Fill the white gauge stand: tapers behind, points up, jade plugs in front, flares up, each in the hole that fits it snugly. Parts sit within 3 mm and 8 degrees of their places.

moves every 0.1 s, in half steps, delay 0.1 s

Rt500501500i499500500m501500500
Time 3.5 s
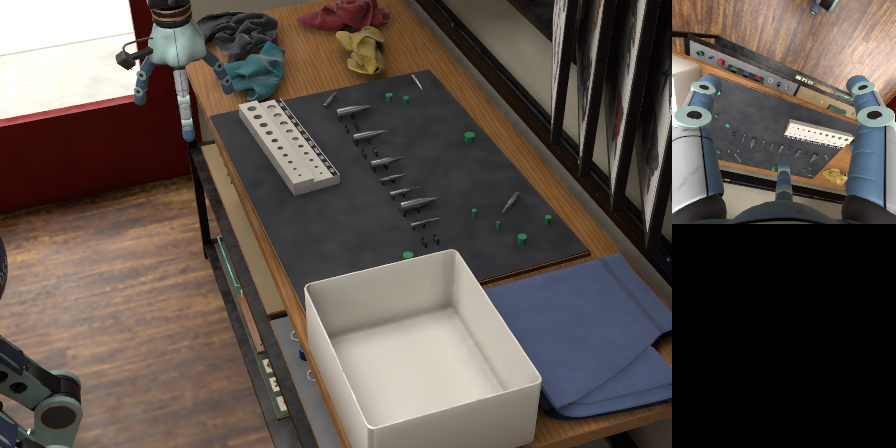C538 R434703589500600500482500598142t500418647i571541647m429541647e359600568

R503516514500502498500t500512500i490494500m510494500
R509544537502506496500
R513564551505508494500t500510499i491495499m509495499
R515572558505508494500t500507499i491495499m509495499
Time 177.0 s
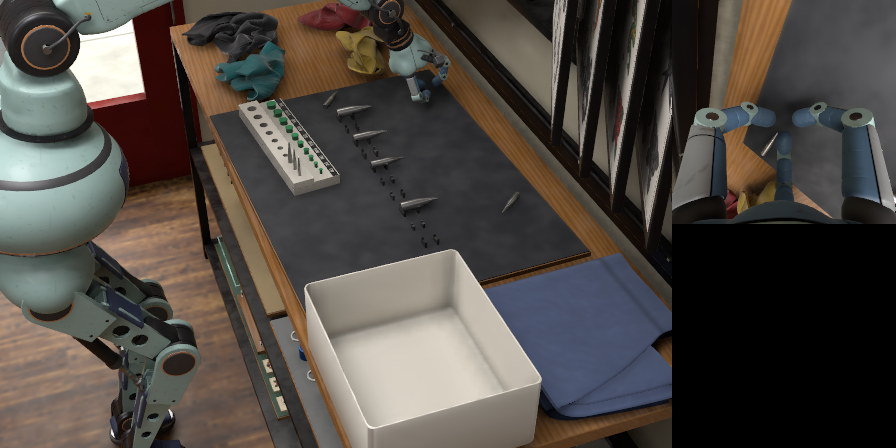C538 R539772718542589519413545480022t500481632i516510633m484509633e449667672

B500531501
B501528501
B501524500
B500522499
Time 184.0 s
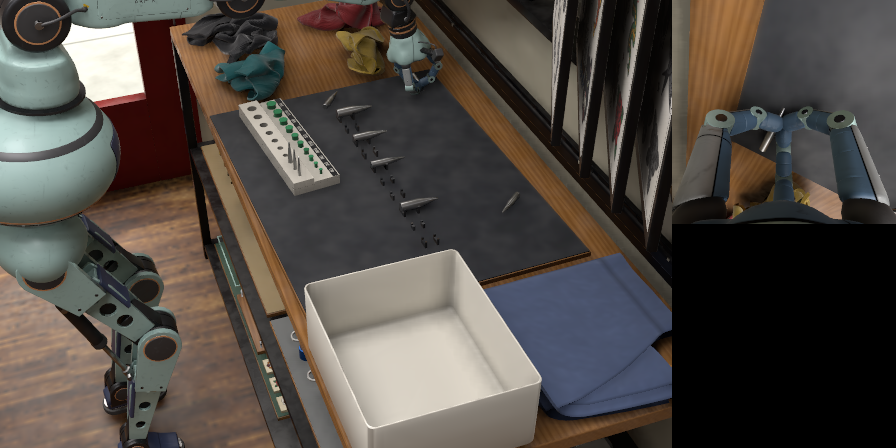C538 R536780728523597506406524477000t500490630i506502632m494503632e446698688

R500498500t500490503i511508501m489507500
Rt500490504i511507502m489507502
R500498500t500492503
R500496500t500497501m496502501
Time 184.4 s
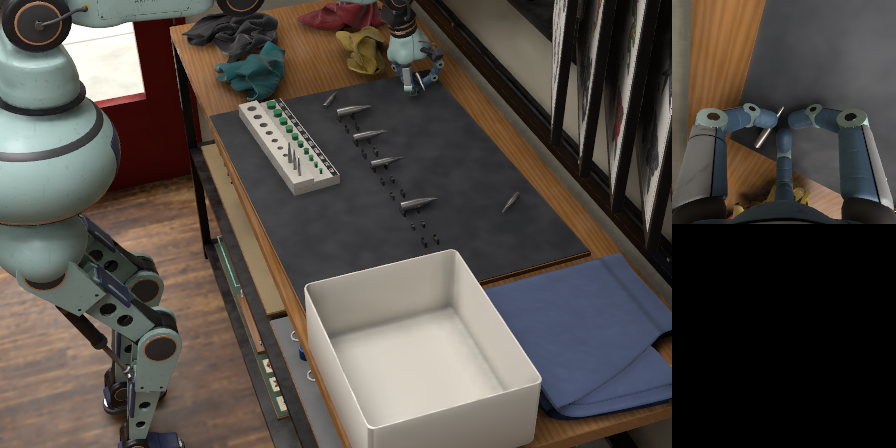C538 R536780728523597506406524477020t500480633i515509632m485509632e446697688

hold
R499498502t500501499
R498498508502500501500
R496498513
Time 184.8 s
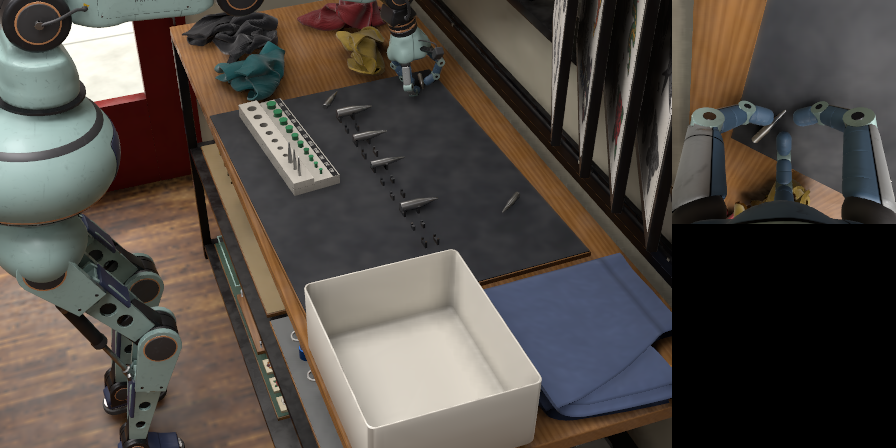C538 R536779728523597506405524477025t500479633i518510633m482510633e446697689

R497500518504500499500
R497500520504500499500
R495500517504500499500
R496502513504498499500
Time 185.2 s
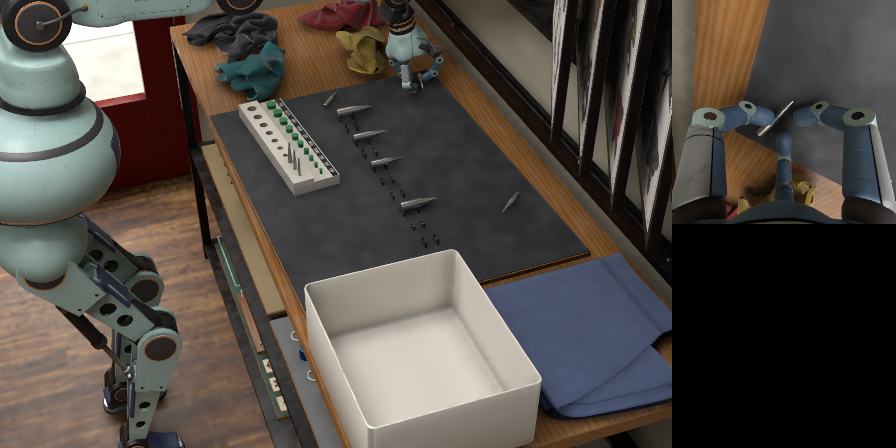C538 R536779732523597509406525478025t500479632i518510633m482510633e445696690

hold
hold
hold
R501498502502510501500
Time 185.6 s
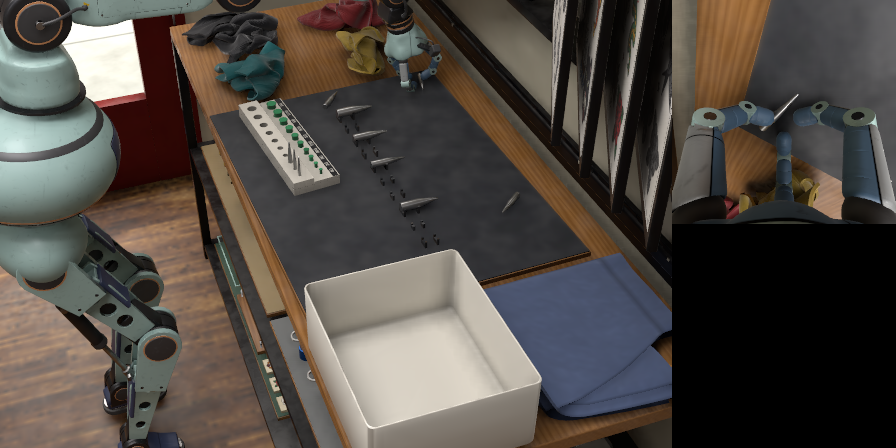C538 R535779733523597510406525478025t500479632i518510633m482510633e445696690

R505498504506518500500
R507500504507520498500
R508500502507520498500
R505500504504514499500
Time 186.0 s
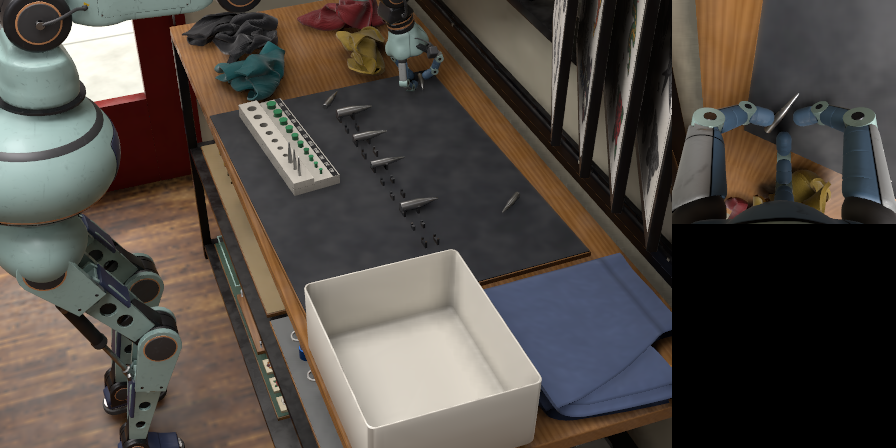C538 R537779734526596512404527494025t500479632i518510633m482510633e445696690

R504502501502510501500
hold
hold
hold
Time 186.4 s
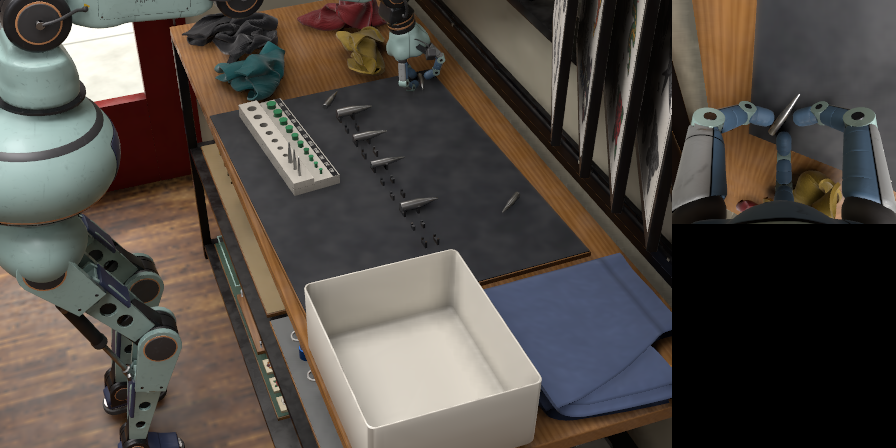C538 R537779734526596511404527497025t500479632i518510632m482510633e445699690

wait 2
R500504500i500501500
Rt500505500i496498500m505497500
R500506500
Rt500505500
Rt500500499i499500500m502499499
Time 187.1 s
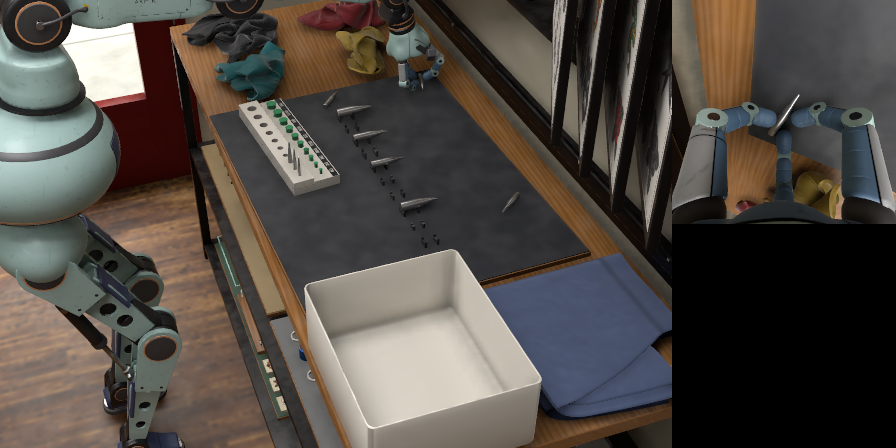C538 R537780734526596511404527497016t500484632i514508632m487508633e445700690

R499506502t500502498i496499498m504498497
Rt500504498i494497497m507496496
Rt500505498i494497497m506496496
R500504500502500499500
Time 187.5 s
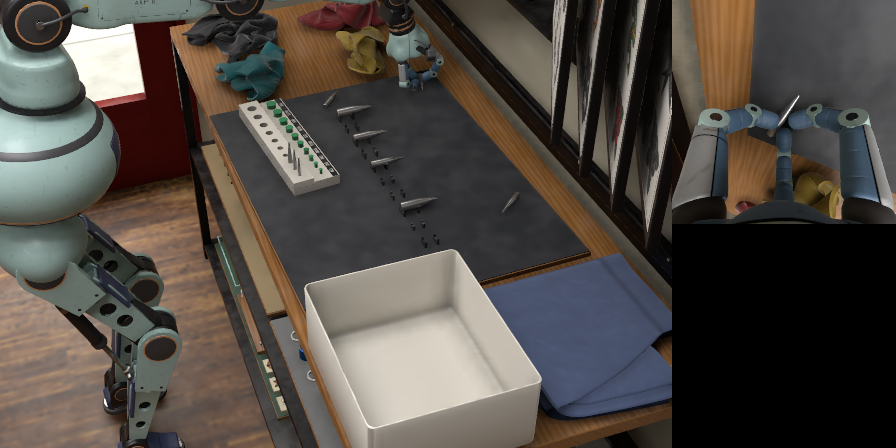C538 R537780734526596511404527497009t500485631i511506630m491506630e445700690

R500504500t500505497i498498499
Rt500504498i498498500m502498499
Ri499499501m501499501
Rt500503499i500499501m500500502
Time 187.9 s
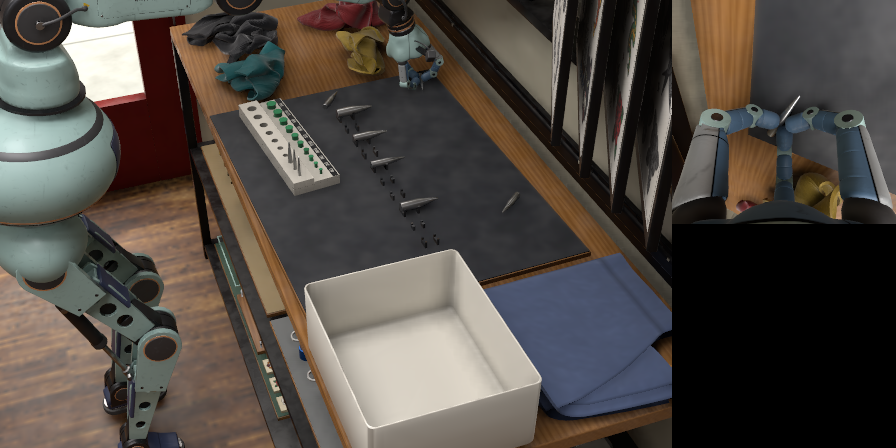C538 R537780734527596512404527497006t500486632i508506629m494504628e445697690

R500502500t500502499i502500501m498501502
Rt500499500i504501502m494503503
Rt500497501i506502503m492504504
Ri506502503m492504504
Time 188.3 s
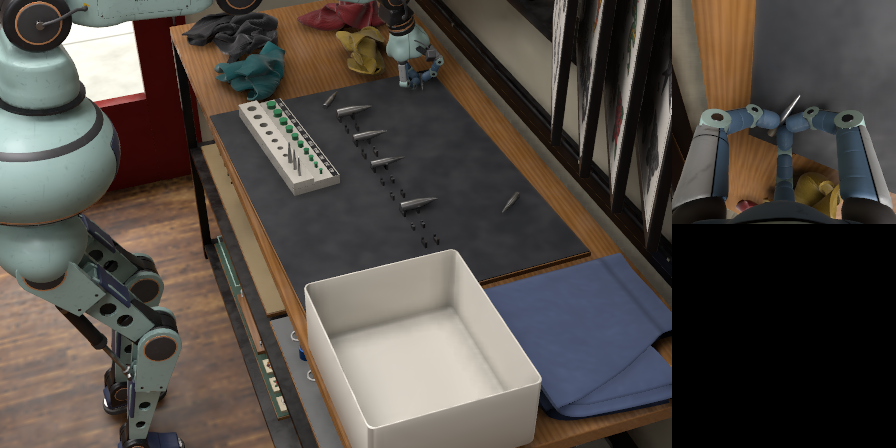C538 R537780734527596512404527497011t500485632i510506630m490507631e445697690

Ri506503503
Rt500499500i506503503
Ri506503503m499500500
Ri506503503
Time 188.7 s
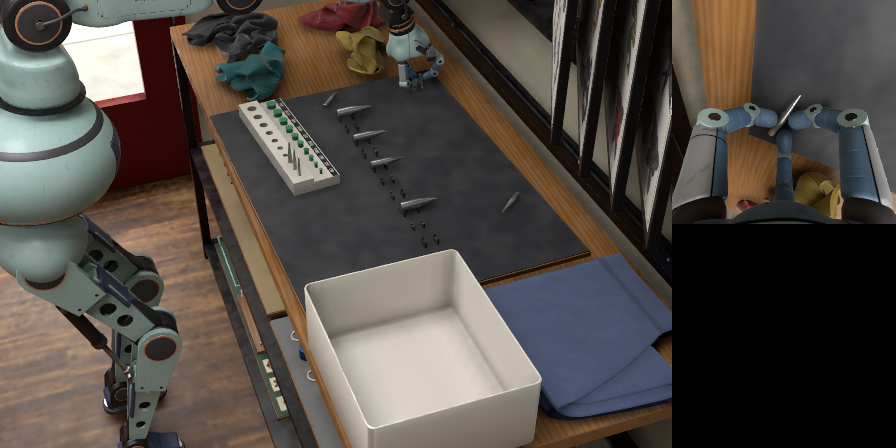C538 R537780734527596512404527497017t500483633i513507631m485509633e445697690

R498504499i506504503
R496504499
R494504498499500502500
R494502498i505505504
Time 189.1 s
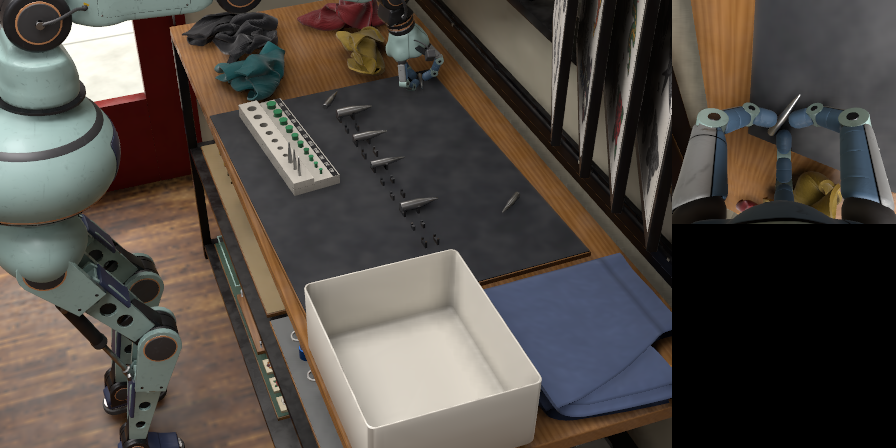C538 R537780734527596512404527497018t500483633i514507631m485509633e445695690

R492504500499500502500i505505504
R490504499499500504500
R488506499498500506500i504506504
R485506500496500505500
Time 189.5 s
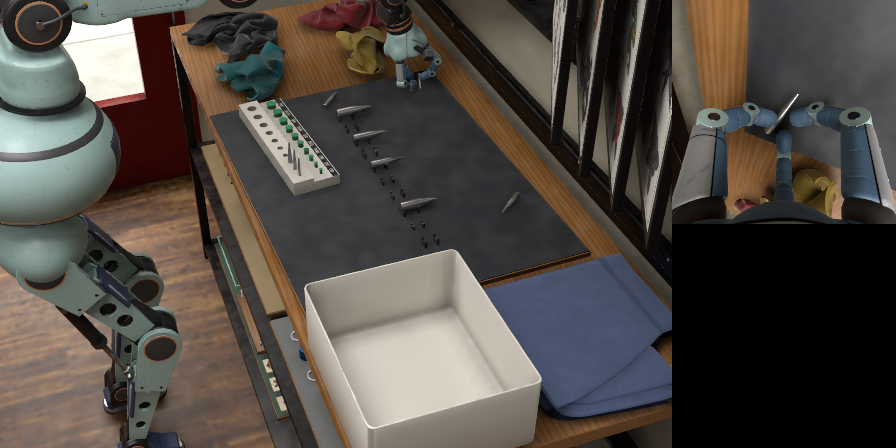C538 R535780734524596511403524497019t500482633i516507632m485509633e445694690

R481506501496500507500
R479506500497500510500i503507504
R482504499497502510500
R480504499495502509500
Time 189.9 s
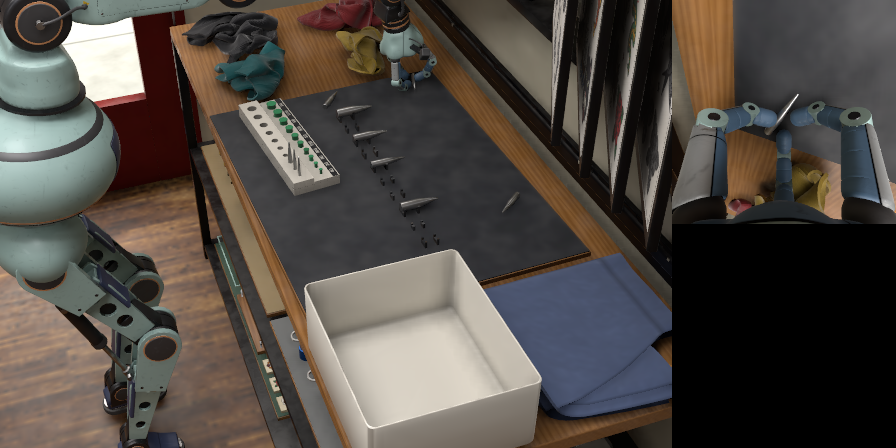C538 R531780734518598508402519497019t500482633i516508633m485509633e445694691

R477504500496500507500
R477504500498500508500
R482504499497502510500i502505503
R484504500498502508500
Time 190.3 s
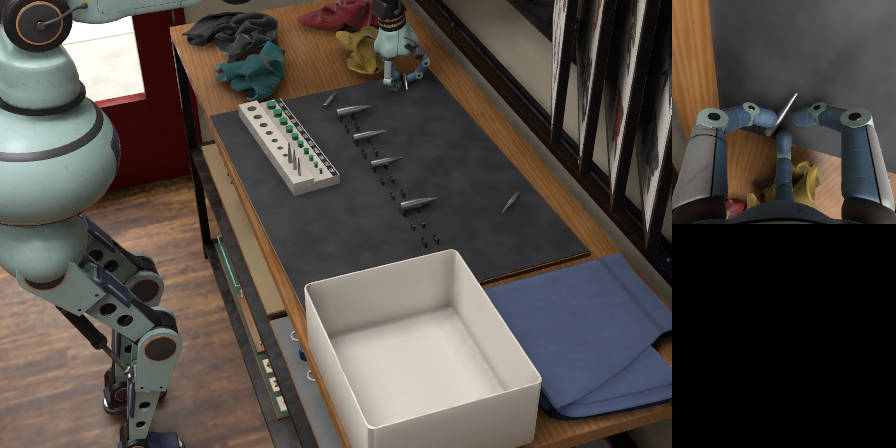C538 R527780734514599506401514496020t500482633i516510634m485509633e444694692

R485504500498500506500
R485502500498500506500i501504502
R490502499498500506500
R492502500i501503501
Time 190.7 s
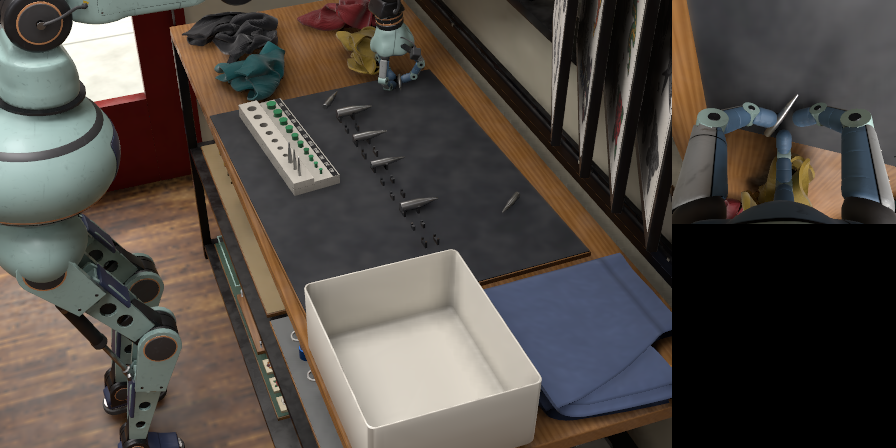C538 R524780734509600504400509497020t500482633i516511634m485509633e444694692

Ri501501501
Ri501501501
hold
R500502500i501500501
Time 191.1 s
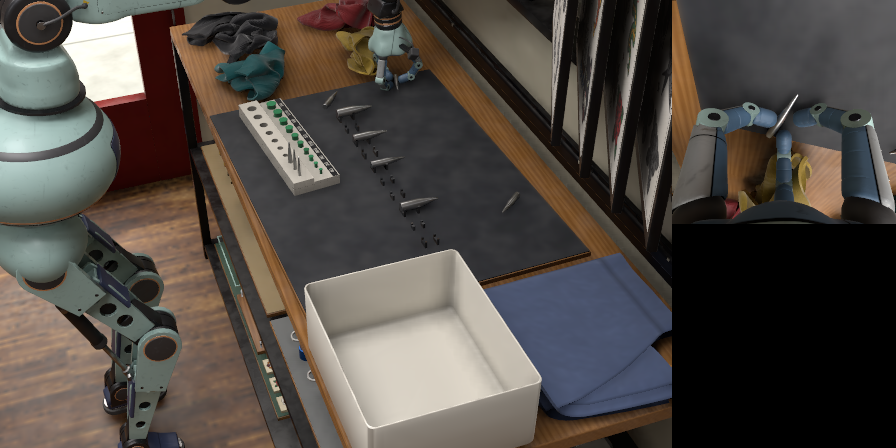C538 R523780734508600504400508496020t500482633i516511634m485509633e444693692

Ri501500500
hold
Ri501500500
hold
Rt500499500i502500500m499501500
R502500499
R503498497t500499500m499501500
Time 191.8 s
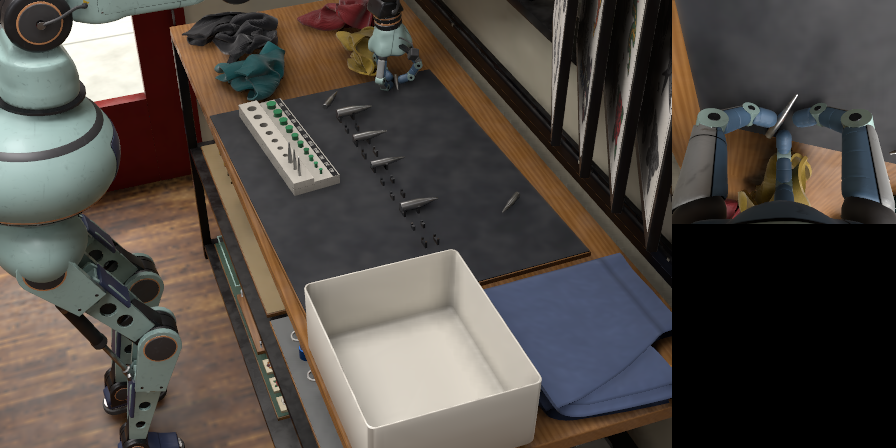C538 R523780734508600504400508496021t500482633i516510633m485509633e444693692

R502498494498498501500
R501498490
R499500487499498502500i499499500
R500500485499496502500
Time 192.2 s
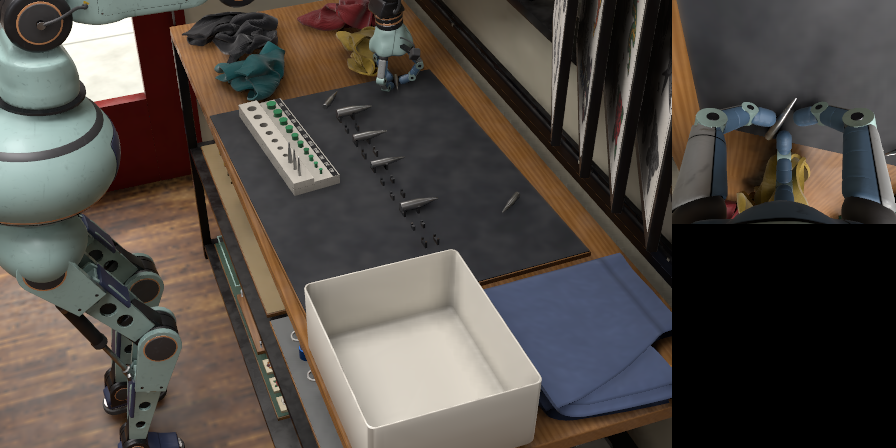C538 R523780732508600503400508495022t500481633i517510633m484510633e445692692

R502502484499496504500
R502502486
R500504492499498502500
R499502496
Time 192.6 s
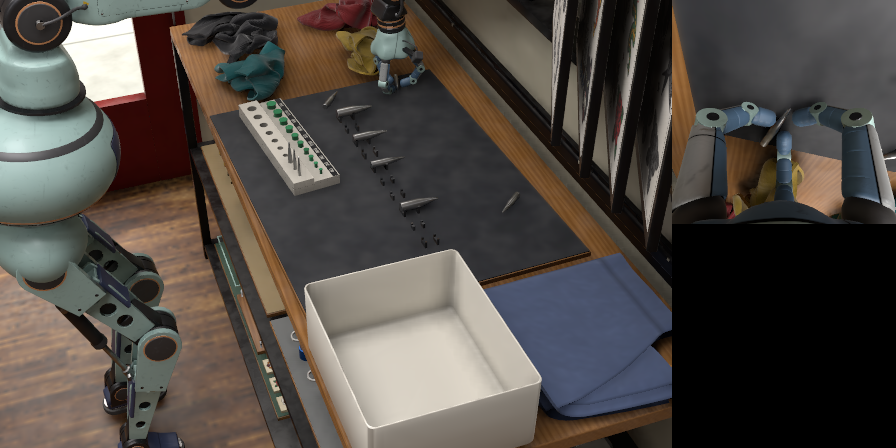C538 R524780729506600503400506493022t500481633i516509633m484510633e445694690

hold
hold
hold
R500502500t500505500i496498500m504497500
R500504500
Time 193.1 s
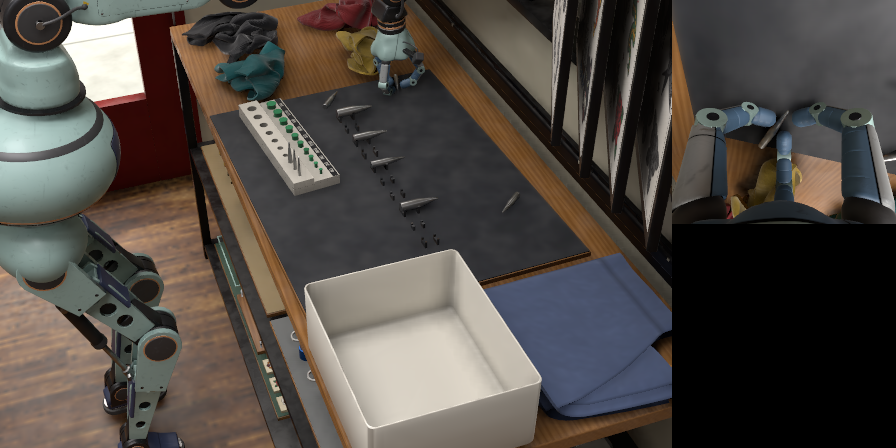C538 R524780729505600503400505492020t500482633i515509633m485509633e445694690

Rt500505500i496497500m505497500
Rt500504500i496498500m505497500
Rt500504500i496498500m505497500
Rt500499500i496498500m505497500
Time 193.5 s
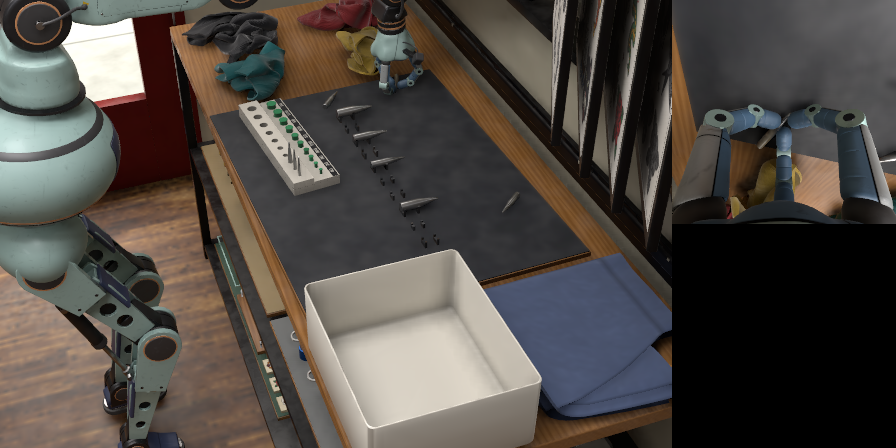C538 R523780729505600503400505492007t500488633i511506633m491506633e445694690

Rt500499500i496498500m505497500
Ri496497500m505497500
Ri496497500
Ri497499499m501499499
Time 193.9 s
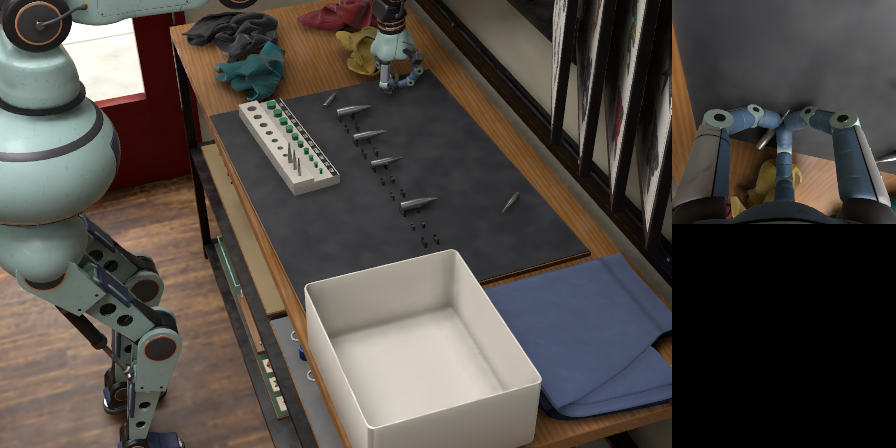C538 R523780729505600503400505492004t500487633i507504633m494504634e445694690

Rt500505497i495498496m505497495
hold
Ri495497496m506496496
Rt500505497m507496496
Rt500506497i494496495m507495495
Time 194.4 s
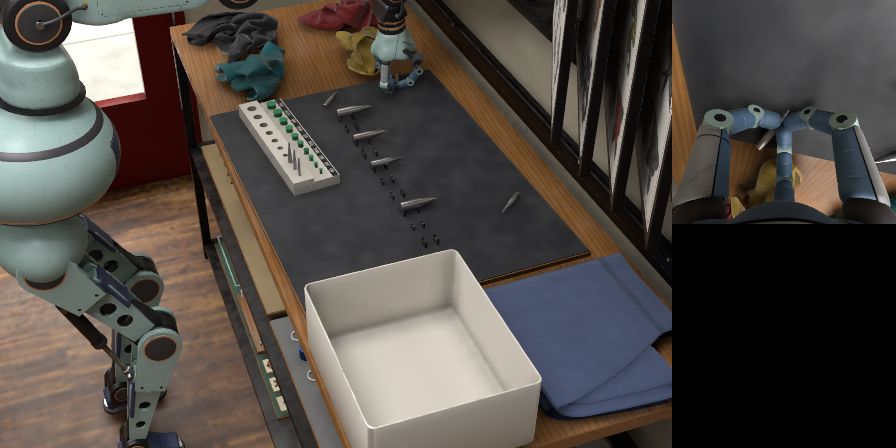C538 R524780729505600503400505492003t500487633i507504632m494504633e445694690

Rt500506496i493496495m507495494
hold
Rt500504498i496497497m505496497
R498498499
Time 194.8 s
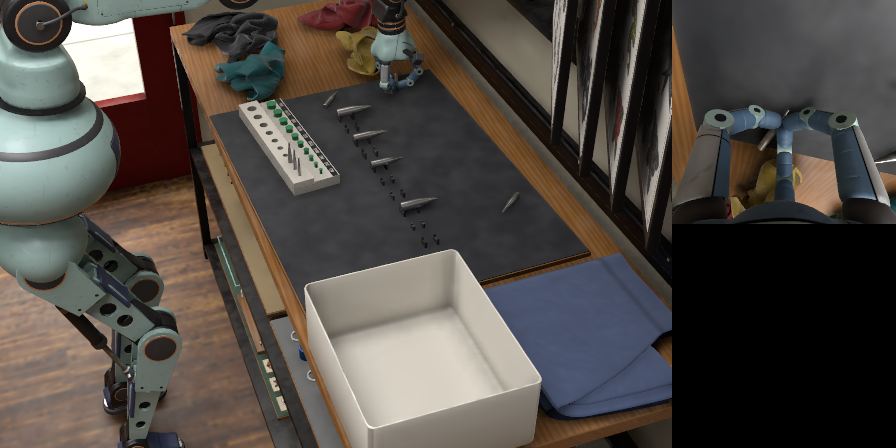C538 R524780729505600503400505492002t500488633i507504632m495504633e445694690

R492496498t500505497i495497496m506496496
R477492492497504503500i494496496m507495495
R461490483496508507500t500506496i493496495m507495494
R452492479496514507500i493496494m508495493
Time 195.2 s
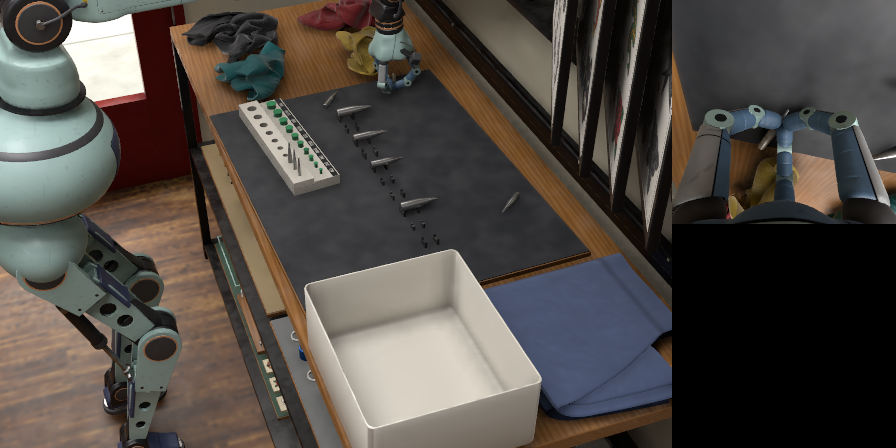C538 R519779727503600501400503495002t500488633i507504632m495504633e445683690

R451492476498518506500t500507496i492495494m509494493
R453492477499520504500t500508495i491495493m509494492
R458494478499522502500m510493492
R463494484500520500500t500508494i490494492m510493491
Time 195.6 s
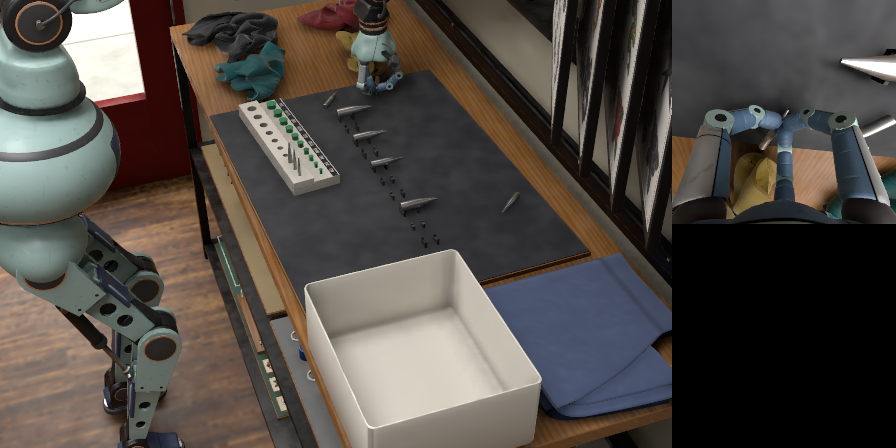C538 R508778722500600500401500511001t500488633i507504632m495504633e443667689

R470492488500516500500t500509494i489494491m511492490
R481494493499510502500i489493491
Rt500510493i488493490m512492489
Ri488493489m513491488
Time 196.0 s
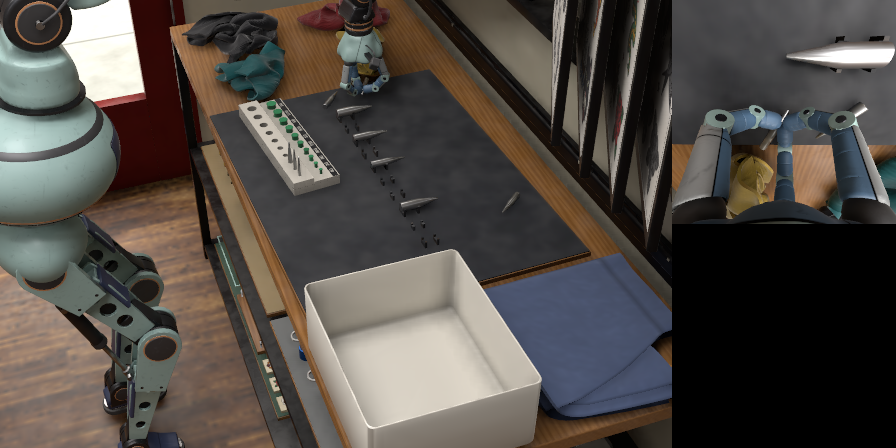C538 R504777720500600500402500518001t500488633i506504632m495504633e442662688

Rt500511493i487492489
Rt500511492i486492488m514491487
Ri486492487m514490486
R499498498500502500500t500512491i485491486m515490485
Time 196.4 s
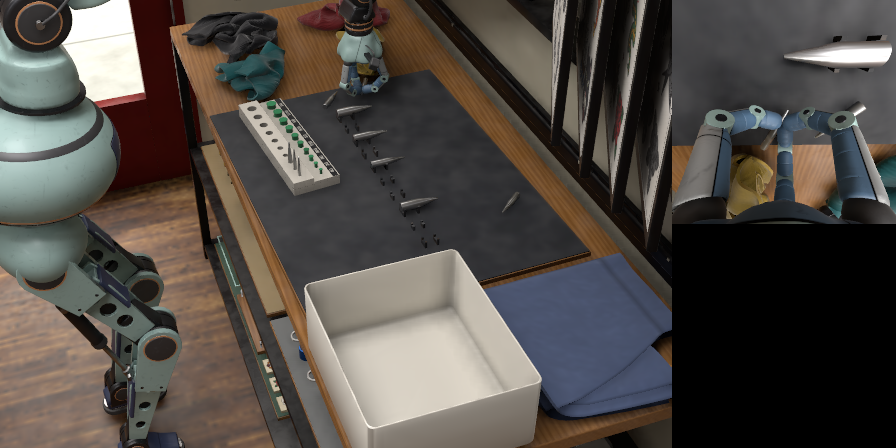C538 R504777720500600500402500518001t500488633i506504632m495504633e442662688

R494488492500512500500
R490478485500524500500t500513490i484491485m516489484
R483476479500532500500i484490484
R477482471500534500500t500514490i483490484m517488483
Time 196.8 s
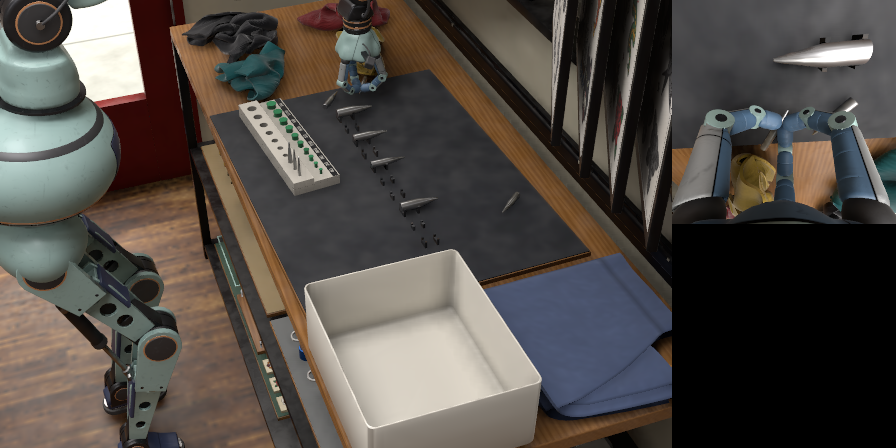C538 R502774717500600500405500531001t500489632i506504632m495504632e441656687

R476484466500534500500t500514489i482490483m518488482
R476486466500538500500t500515489i482489482m518488481
R483492479500562500500t500513491i484490485m516489484
R493498494500586500500t500514489i482489482m518488481
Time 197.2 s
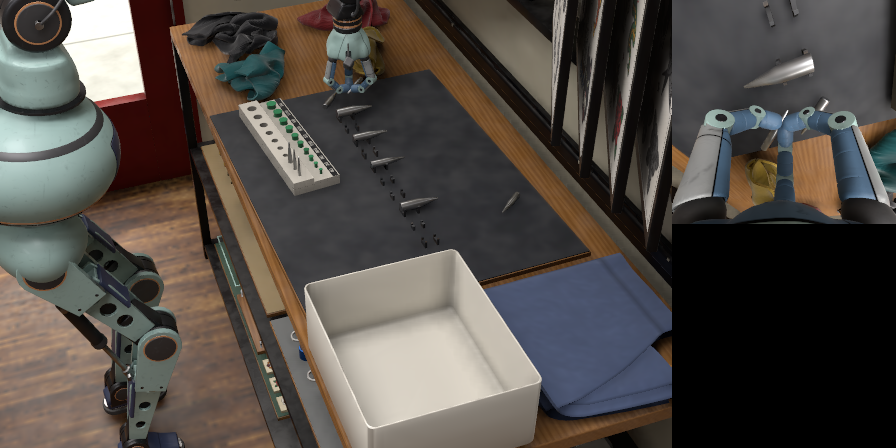C538 R497771711501600500418500558001t500489632i506504632m496504632e439649684

R500500500499598502500t500515488i481489481m519487480
R502500501499598502500
R500500500500600500500
R498500499500598500500
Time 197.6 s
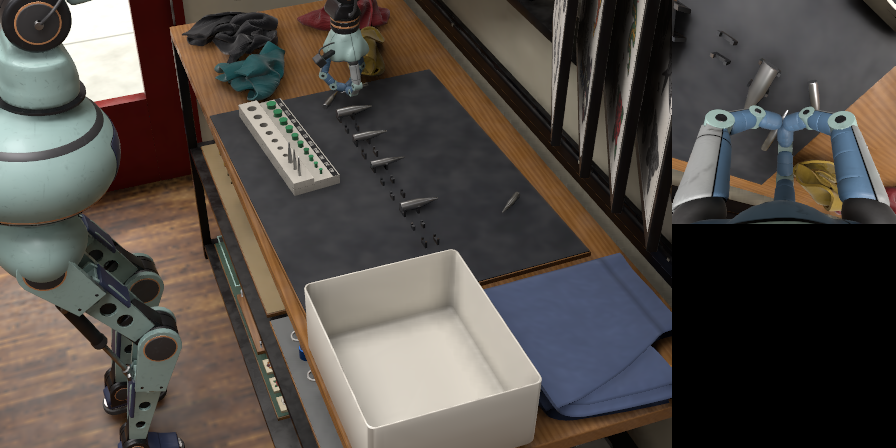C538 R497770710500600500478500598000t500489632i506504632m496504632e439649684

R500500500500598500500
R500500500500600500500
R500500500500600500500
R500500500500600500500
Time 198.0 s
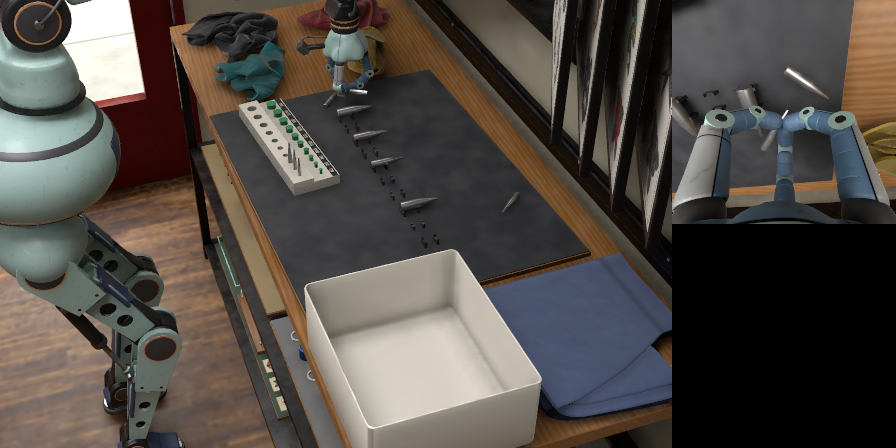C538 R497770710500600500559500581000t500489632i506504632m496504632e439649684

R500500500500600500500
R500500500501600498500
R500500500501600498500
R500500500502600501500
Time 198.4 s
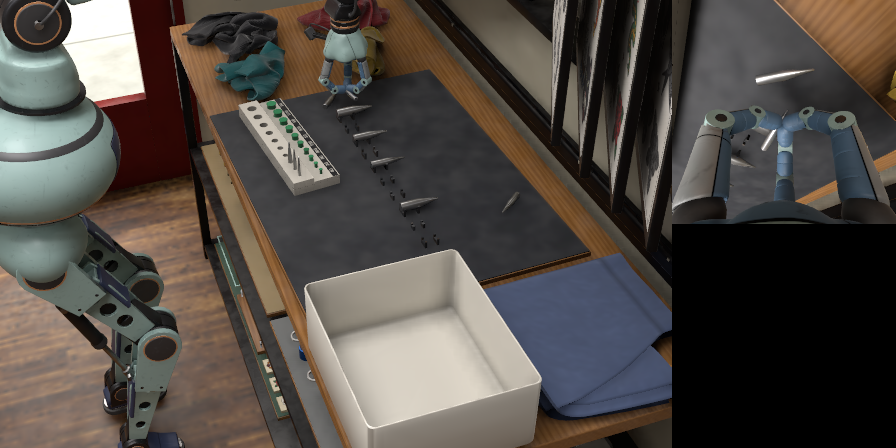C538 R497770710501600499598499518000t500489632i506504632m496504632e439649684

R500500500502600501500
R500500500500600500500
R499498502500598500500
R500500500500600500500
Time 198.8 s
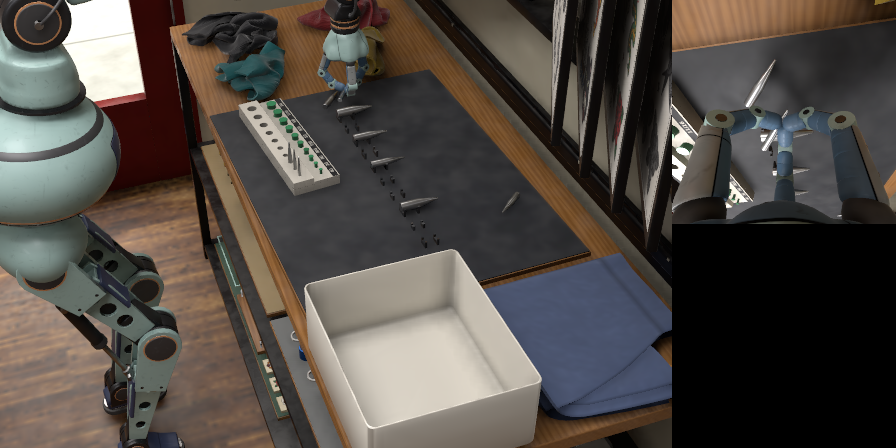C538 R497770710500600500589500454000t500489632i506504632m496504632e439649684

R500500500501600498500
R500500500501592498500
R500500500500558500500
R500500500
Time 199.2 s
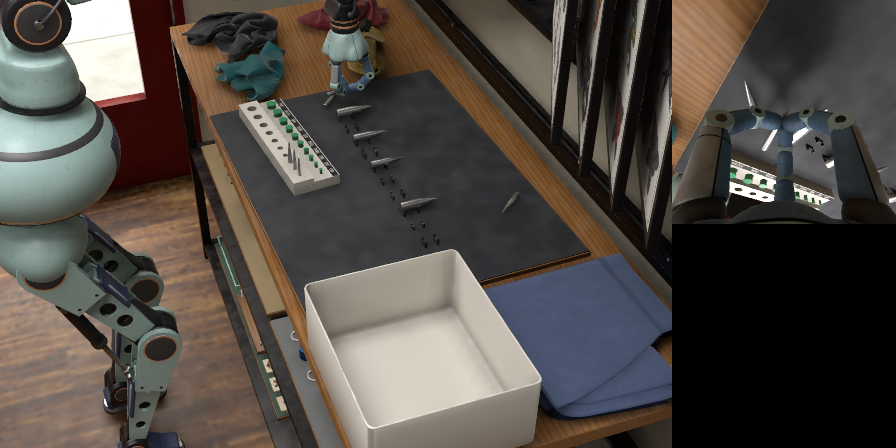C538 R497770710501600500538500408000t500489632i506504632m496504632e439649684

hold
hold
R490492485514504494500
R480482468526510488500
